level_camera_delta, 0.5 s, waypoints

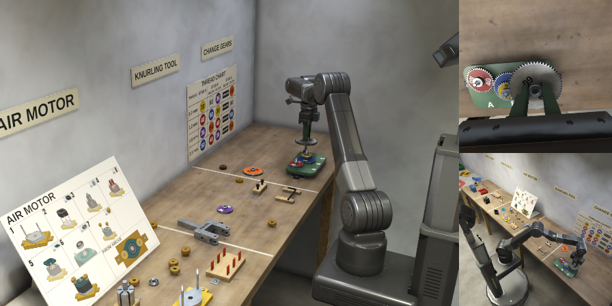R 331 727 1997, 0 100 0, 42 0 91, 21. Base. Camera 836, 0 37 93, 100 -1 0

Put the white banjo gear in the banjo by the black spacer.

R499516500500498500479 B500500500
